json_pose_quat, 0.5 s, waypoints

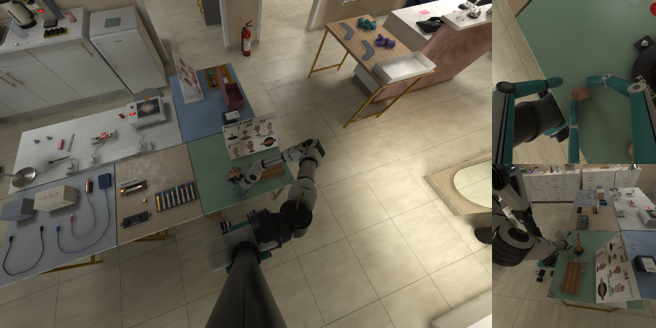R 320 -44 39, -7 52 -85, 39 -77 -50, 41, tips 0 -27 199, 23 13 200, -24 13 200. Base. Camera 31 -30 1235, 37 -13 -92, -34 -94 0
{"arm": {"position": [0.320, -0.044, 0.039], "rotation": [0.270, -0.941, -0.200, -0.022], "gripper": 0.041, "thumb": [0.000, -0.027, 0.199], "index": [0.023, 0.013, 0.200], "middle": [-0.024, 0.013, 0.200]}, "base": [0.000, 0.000, 0.000]}

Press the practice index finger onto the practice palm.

{"arm": {"position": [0.324, -0.052, 0.026], "rotation": [0.007, -0.945, -0.326, -0.001]}, "base": [0.000, -0.001, 0.000]}
